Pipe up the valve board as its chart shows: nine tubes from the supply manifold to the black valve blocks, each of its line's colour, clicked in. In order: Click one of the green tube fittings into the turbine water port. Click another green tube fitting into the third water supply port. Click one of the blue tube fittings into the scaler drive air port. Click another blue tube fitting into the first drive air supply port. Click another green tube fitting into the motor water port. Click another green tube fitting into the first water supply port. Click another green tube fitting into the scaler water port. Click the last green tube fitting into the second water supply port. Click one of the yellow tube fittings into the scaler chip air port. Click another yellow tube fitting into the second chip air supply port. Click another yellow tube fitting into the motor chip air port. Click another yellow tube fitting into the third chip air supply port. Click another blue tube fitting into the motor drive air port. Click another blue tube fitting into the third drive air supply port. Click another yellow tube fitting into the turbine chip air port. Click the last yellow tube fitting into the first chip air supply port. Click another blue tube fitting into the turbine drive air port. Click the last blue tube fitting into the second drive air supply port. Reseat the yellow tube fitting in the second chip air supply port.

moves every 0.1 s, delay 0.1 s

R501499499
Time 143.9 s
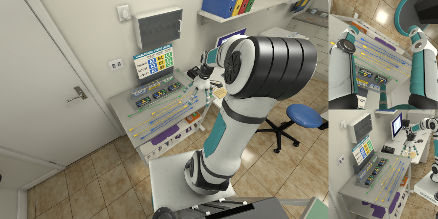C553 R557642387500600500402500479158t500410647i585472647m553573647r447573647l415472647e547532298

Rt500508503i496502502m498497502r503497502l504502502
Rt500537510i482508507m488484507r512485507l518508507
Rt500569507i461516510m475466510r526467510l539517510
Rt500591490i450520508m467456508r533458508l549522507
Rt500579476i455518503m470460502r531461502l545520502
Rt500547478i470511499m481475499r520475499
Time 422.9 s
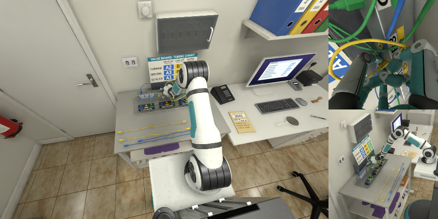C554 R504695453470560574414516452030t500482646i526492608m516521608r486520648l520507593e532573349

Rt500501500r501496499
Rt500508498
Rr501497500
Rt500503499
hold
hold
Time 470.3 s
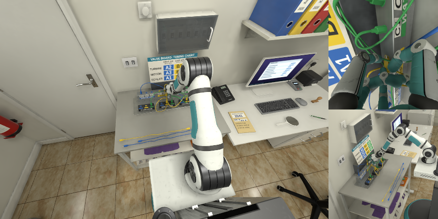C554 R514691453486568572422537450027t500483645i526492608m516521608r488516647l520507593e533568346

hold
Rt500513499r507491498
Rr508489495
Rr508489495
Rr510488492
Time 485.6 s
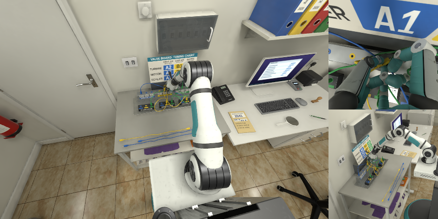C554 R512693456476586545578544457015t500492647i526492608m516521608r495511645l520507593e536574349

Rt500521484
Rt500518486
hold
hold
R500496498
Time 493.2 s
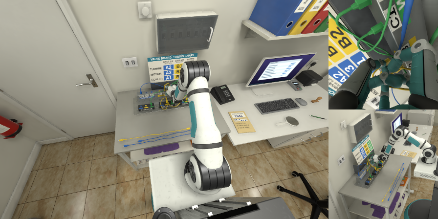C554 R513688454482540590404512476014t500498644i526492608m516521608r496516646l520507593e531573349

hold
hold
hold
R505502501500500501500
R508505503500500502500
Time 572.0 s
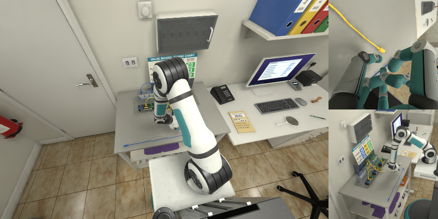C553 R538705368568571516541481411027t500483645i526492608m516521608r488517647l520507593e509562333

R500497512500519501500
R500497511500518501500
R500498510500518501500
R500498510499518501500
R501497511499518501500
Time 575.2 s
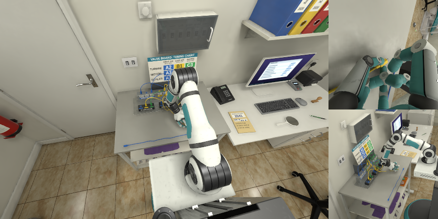C553 R549717373558571460464478409017t500492646i526492608m516521608r493512645l520507593e524583352

Rt500515491r508487492
Rt500519487
hold
hold
hold
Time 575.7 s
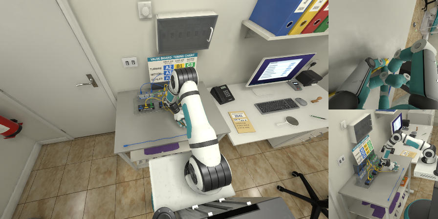C553 R549717373558571460464478409014t500496645i526492608m516521608r495514646l520507593e524583352

R500490499501500501500
R499480499503501502500
R495472500506502503500
R490467500509503505500
R483463501512503507500
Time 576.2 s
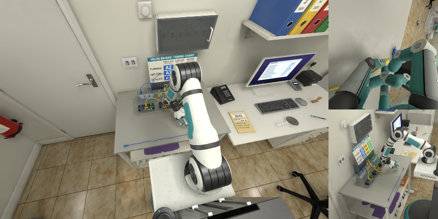C554 R546706374554577465463484408014t500496644i526492608m516521608r495514646l520507593e525570345

R476462502514503509500
R472466503514503510500
R469470503513503511500
R468474504513503512500
R468477505513503512500
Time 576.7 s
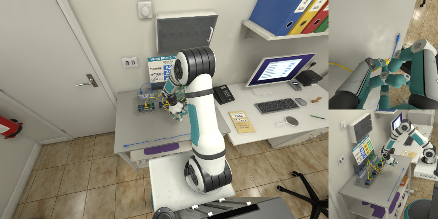C553 R530689376536592485459501409014t500497644i526492608m516521608r496514646l520507593e526549328

R468480505513504513500
R468481506512504513500
R467482507511504514500
R467484508511504514500
R468485509512504514500
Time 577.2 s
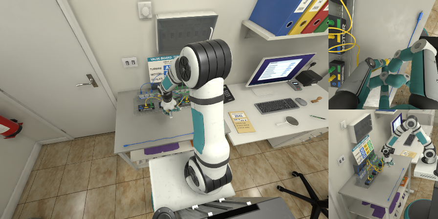C553 R510679381512599505451510413014t500497644i526492608m516521608r496514646l520507593e527540315

R467484510512504514500
R468484512511505514500
R468485514511505514500
R470485518511505514500
R472485521511506513500
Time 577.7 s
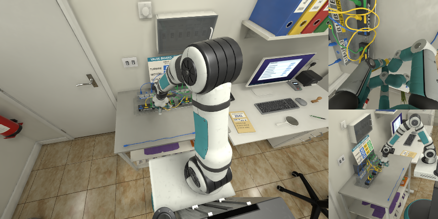C553 R491671389488596527440514421014t500497644i526492608m516521608r496514646l520507593e528537309

R474486525511507513500
R477487529511508512500
R484489534512509511500
R489491538512510510500
R496495541511512509500
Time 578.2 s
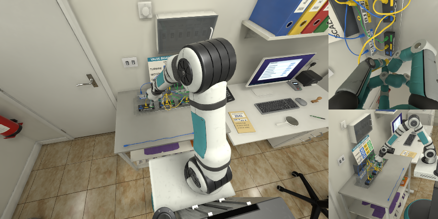C553 R478665407474583549425515435014t500497644i526492608m516521608r496514646l520507593e525539312

R502499543510513508500
R508505544510514506500
R512510544510515504500
R515516543509515502500
R515521541508514501500
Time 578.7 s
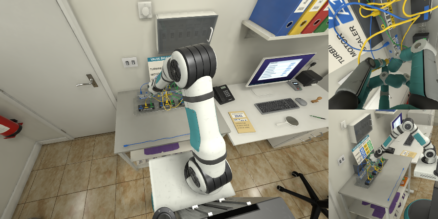C553 R482668432482571568410516460014t500497644i526492608m516521608r496514646l520507593e521549326

R514526535506512500500
R511529528505511499500
R508528521504509498500
R505526515502506498500
R503521510501503499500
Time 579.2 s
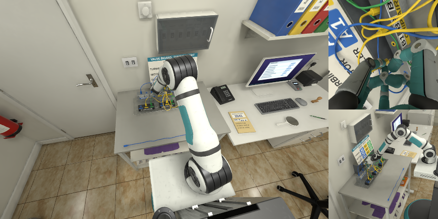C554 R487683447496565576404520478014t500497644i526492608m516521608r496514646l520507593e516565339

R502516506
R501508502500501500500
R501502500
hold
hold
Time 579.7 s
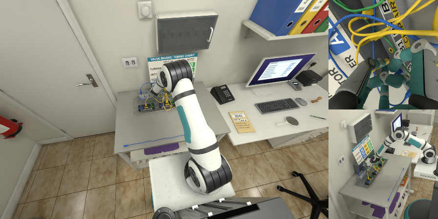C553 R487688449498565576404520480014t500497644i526491608m516521608r496514646l520507593e515569341

R505501498505501501500
R509504498510502503500
R510505498512502504500
R509504497511502504500
R506503498
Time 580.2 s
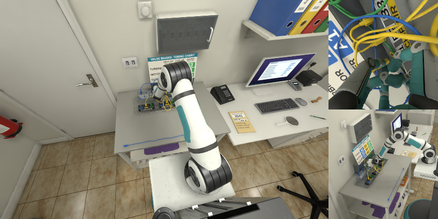C554 R491690449498553585403518486014t500497644i526491608m516521608r496514646l520507593e514572343

R505503499
R503503500501500500500
R502503500
R501504499
R502505499
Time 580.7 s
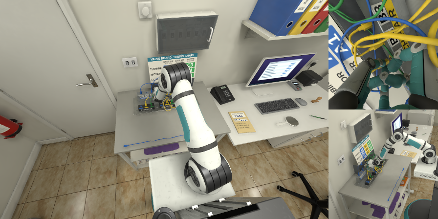C553 R491691449498551586403518486014t500497644i526491608m516521608r496514646l520507593e514573344

hold
hold
hold
R500503498500504500500
R499506498500509499500
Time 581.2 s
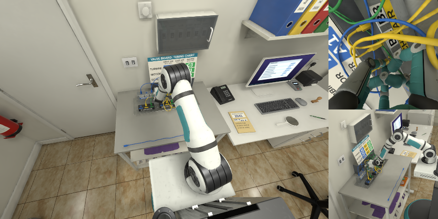C553 R492692450498551586402518487014t500497644i526491608m516521608r495514646l520507593e514574345

R497507498500510498500
R498508497500509497500
R500508497500501497500
R502507498499492498500
R504507498499487499500
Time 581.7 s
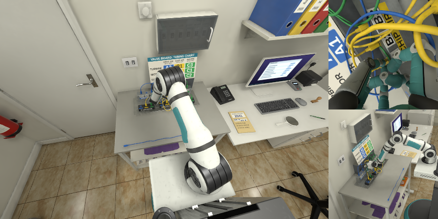C553 R491694450506550586403523494014t500496645i525491608m516521608r493513646l520507593e511577345

R505507499499486499500
R505507499499486499500
R504507499499488499500
R502507499499497499500
R500507498499507499500
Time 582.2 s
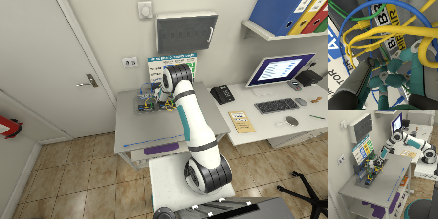C553 R491694450490550586406524475015t500495645i526492608m516521608r492512646l520507593e516576347

R498507498499512499500
R498507498499513499500
R499504498500508500500
R500504499499503500500
hold
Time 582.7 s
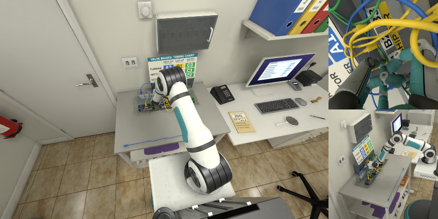C553 R491695449505550586404525491014t500495645i526491608m516521608r492511646l520507593e511578345

hold
R501501498499500501500
R502499498499500503500
R502498499500500503500
R502497499500501503500
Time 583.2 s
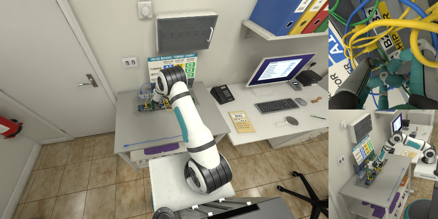C553 R491695449504551586403523491014t500495645i526491608m516521608r492512646l520507593e511577345

hold
hold
Rt500490503r498501499
Rt500486501r495507500
Rt500485502
Rt500484502r495507500
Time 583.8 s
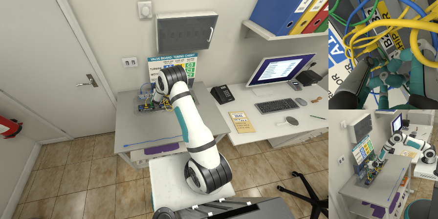C554 R491695449504551586403521492023t500487646i526491608m516521608r491515645l520507593e512577345

Rt500495501r497502501
Rt500501499r499499501
Rt500506498r500497501
hold
Rr501498500
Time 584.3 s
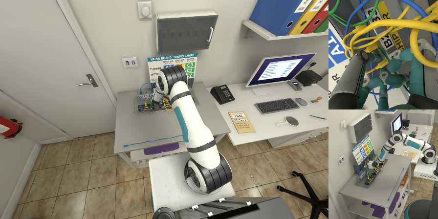C554 R491695449504551586403521492030t500481646i526491608m516521608r487518647l520507593e512577345

hold
hold
R501493492499500501500
R500486485498500501500
R499482478496501503500
R497481471494503506500
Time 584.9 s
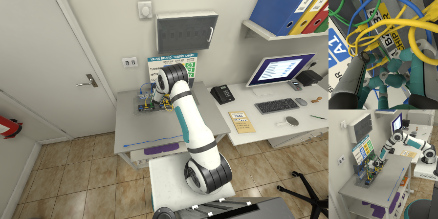C554 R491691444503553585402520491027t500483645i526491608m516521608r488516647l520507593e512570341

R495480464492504508500
R492482459490505509500
R490487457488505511500
R488492457488506512500
R487496460488506512500
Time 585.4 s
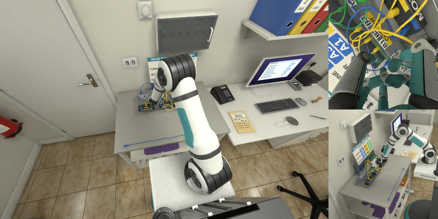C553 R487683426500566575400504496027t500483645i526492608m516521608r488516647l520507593e513556330

R487499462487505512500
R488500465487505512500
R488501467487506512500
R488503468487506512500
R489504469488506512500
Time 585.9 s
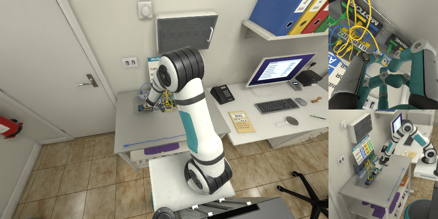C553 R479684403490582557402480510027t500483645i526492608m516521608r488516647l520507593e515547319

R489504471488506512500
R489506471487506512500
R489505472487506512500
R490505472488506511500
R491506472487505511500
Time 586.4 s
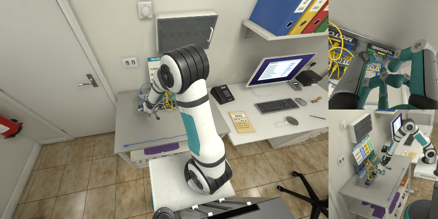C553 R472687387476589538411464528027t500483645i526492608m516521608r488516647l520507593e516544316

R491506473487506511500
R491506473487506511500
R490506473487506511500
R490506473487506510500
R490506472486506510500
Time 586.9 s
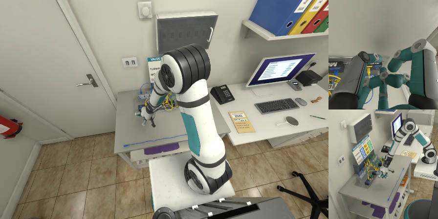C553 R465690371462590520424457548027t500483645i526492608m516521608r488516647l520507593e516545317

R489507472486505510500
R489507473486505510500
R489507472486505510500
R488508471486505510500
R487509470485505509500
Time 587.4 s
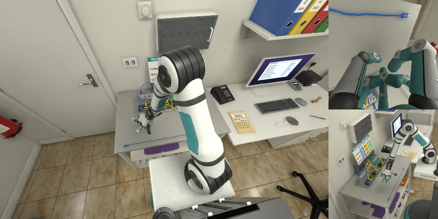C553 R458694355447585501437460567027t500483645i526492608m516521608r488516647l520507593e513548321

R486511469485504508500
R485513469485504508500
R484515470486503508500
R484515474488502506500
R486515479490501505500
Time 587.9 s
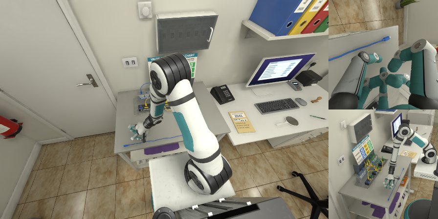C553 R449702338435575483448473581027t500483645i526492608m516521608r488516647l520507593e505558327

R489514486494499503500
R492511492497498501500
R496506495
hold
hold
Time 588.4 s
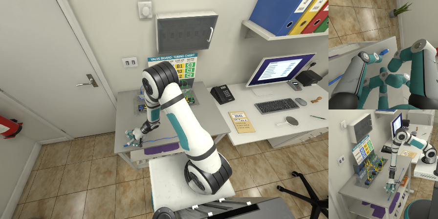C553 R444708333434571476448478582027t500483645i526492608m516521608r488516647l520507593e500564329

hold
R492506497500499500500
R483513494500498500500
R481515493500498500500
R483513493
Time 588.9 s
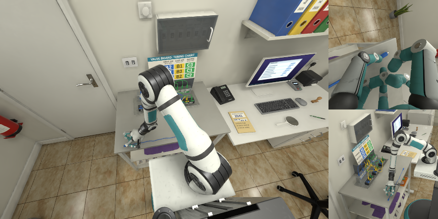C553 R439712331434571475446479581027t500483645i526492608m516521608r488516647l520507593e497567329

R487510494500499500500
R491507495
R494505497
R496503498
hold
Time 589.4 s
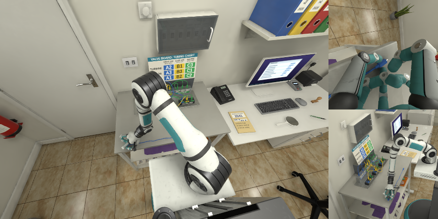C553 R433717329435571474445479581027t500483645i526492608m516521608r488516647l520507593e490573328

hold
R501499499
hold
Rt500510500r505493500
Rt500513498r508489495
Rt500512499r508488494
Rt500508498r510486491
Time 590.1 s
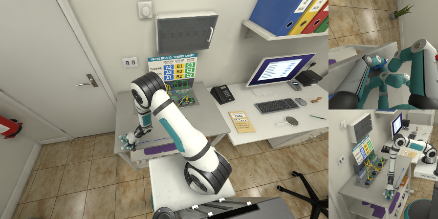C553 R432717329435571474445479581017t500491646i526492608m516521608r492512646l520507593e490573328

Rt500514492r509485489
Rt500518487r508484489
Rt500519487
Rt500518487
Rt500518486
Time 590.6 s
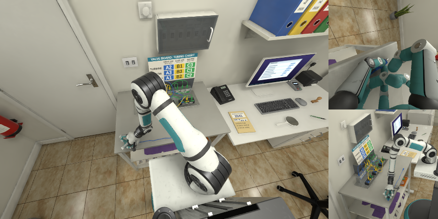C553 R432717328435571474445479581014t500496645i526492608m516521608r495513646l520507593e490573328

Rt500517487
hold
hold
R501490500502500501500
R501481502504499501500
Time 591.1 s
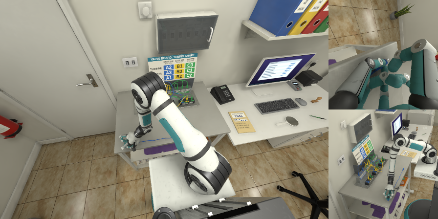C553 R432717328434571474445478581014t500496644i526492608m516521608r495514646l520507593e490573328

R502474507509497499500
R503471512514496496500
R503473517516496495500
R504478521516496495500
R505483523516496494500
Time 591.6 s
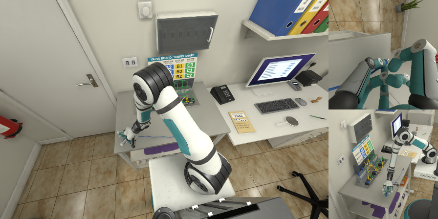C553 R433702337440579489438463569014t500496644i526492608m516521608r495514646l520507593e497557319

R504486524516496493500
R504488524516496492500
R504490524515495491500
R505492524515495491500
R505493524515495491500
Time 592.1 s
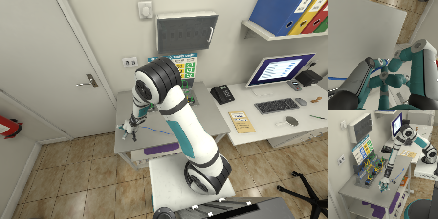C553 R436697351452587509426455550014t500496644i526492608m516521608r495514646l520507593e500552314

R505494524515496490500
R504495524514496490500
R504495523514495489500
R504496523514495489500
R505496523513495489500
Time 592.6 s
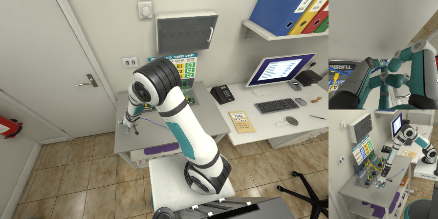C553 R438695366468590529414459531014t500496644i526492608m516521608r495514646l520507593e499552312

R505496524513495489500
R505496524513495488500
R504496524513495488500
R504496524512495488500
R505497525512495487500
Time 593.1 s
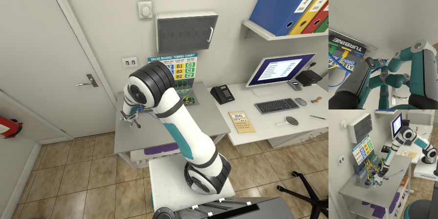C553 R440693380483586548404474513014t500496644i526492608m516521608r495514646l520507593e495555314

R506498527512495487500
R506499528512496487500
R506499529512496487500
R506501530512496487500
R507504533512497487500
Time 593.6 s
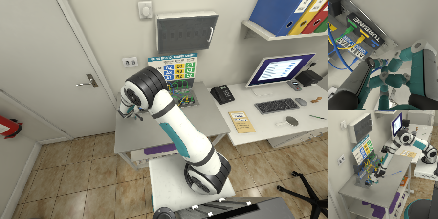C553 R443693395497577564400495502014t500496644i526492608m516521608r495514646l520507593e491561317

R506507533511498487500
R506511529509499488500
R505514524507499491500
R504514517505500495500
R503512511
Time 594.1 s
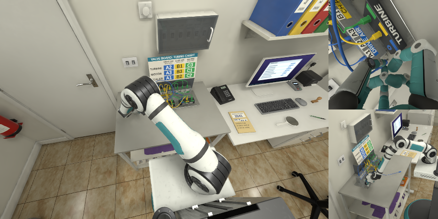C553 R446700412511564576401517500014t500496644i526492608m516521608r495514646l520507593e485577325

R502506505501500499500
R502501501
hold
hold
R507501497
R513504496500499499500
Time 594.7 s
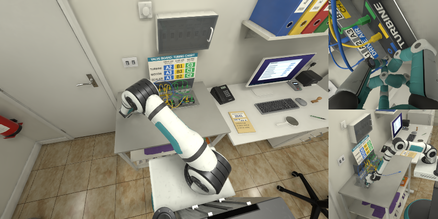C553 R446702414511563576402517500014t500496644i526492608m516521608r495514646l520507593e484579326

R512504497
R507504498
R503503499
R502503499
R501503499
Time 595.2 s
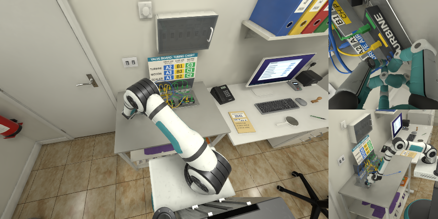C553 R450704413511563577402519499014t500496644i526492608m516521608r495514646l520507593e485579327

R501503499
R501502499
hold
hold
hold
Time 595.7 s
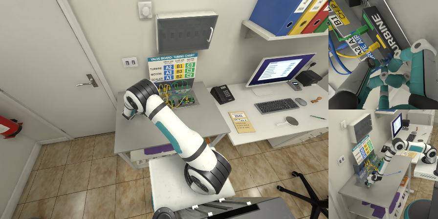C553 R450706413511563577402518500014t500496644i526492608m516521608r495514646l520507593e484581327

R500502499500504500500
R499504499500509499500
R498506499499510498500
R498507499499508497500
R500507499499500497500
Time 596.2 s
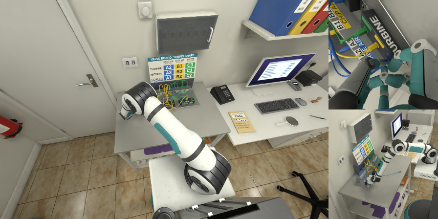C553 R449707413522563575403520511014t500496644i526492608m516521608r494513646l520507593e481586327

R502507499498492498500t500501499
R504506499498487499500t500504496
R505506500499486499500t500506494
R505505500499486499500t500511492
R504505500499488499500t500516489
